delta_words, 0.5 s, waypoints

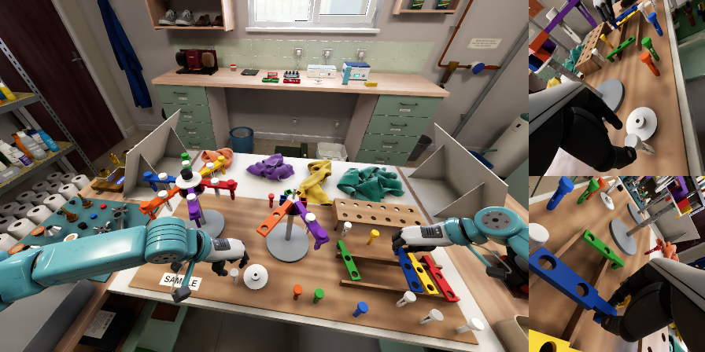R 408 543 297, 4 98 20, -96 -2 29, 2, tips 15 35 124, 19 59 126, 6 44 68. L -83 524 231, 0 100 0, -89 0 -46, 18, tips 14 -24 124, 15 -70 125, 7 -44 74. Base. Head 8 41. Camera 630, 0 65 76, 100 0 0

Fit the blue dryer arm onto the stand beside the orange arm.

R left 36 up 42 away 14 cw 21 tipleft 3 close 2t505520492i501479491m500500496 L open 1t500500500i500500500m500500500 B500500500
